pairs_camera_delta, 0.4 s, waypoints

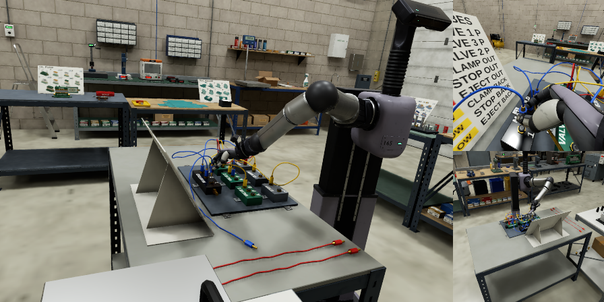R -50 61 1170, -69 72 -5, -38 -30 88, 3, tips 13 29 104, 13 51 105, 6 38 52, -8 36 47. Base. Camera 503, 8 -95 -29

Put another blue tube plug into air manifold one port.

position x=-1 y=+21 z=+6 rotation rx=-0.4 ry=-0.4 rz=+1.2 grip=-3 thumb thumb_x=+1 thumb_y=+13 thumb_z=-4 index index_x=+2 index_y=-12 index_z=-5 middle middle_x=+0 middle_y=+0 middle_z=+0 ring ring_x=+0 ring_y=+0 ring_z=+0 | base forward=+0 left=+0 turn_left=+0.0
